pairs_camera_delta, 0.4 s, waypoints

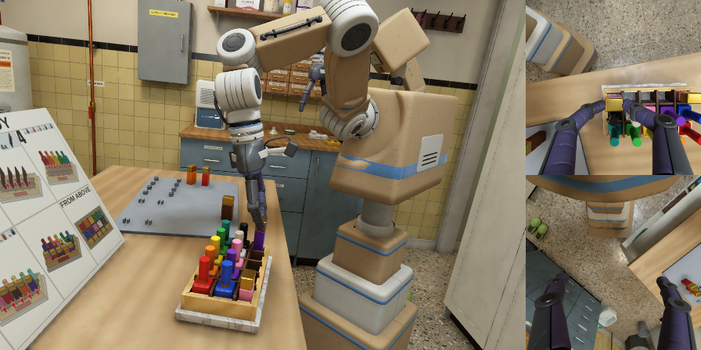R 181 -237 1203, -10 96 27, -68 13 -72, 126, tips 0 -74 146, 0 74 147. L -4 80 641, 16 95 26, -11 28 -95, 21, tips 0 20 145, 0 -18 146. Base. Camera 1223, 10 -96 -27

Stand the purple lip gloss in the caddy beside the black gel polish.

R: position x=+0 y=+0 z=+0 rotation rx=+0.0 ry=+0.0 rz=+0.1 | L: position x=-2 y=+10 z=+1 grip=-15 thumb thumb_x=+0 thumb_y=-16 thumb_z=-7 index index_x=+0 index_y=+22 index_z=-9 | base forward=+0 left=+0 turn_left=+0.0
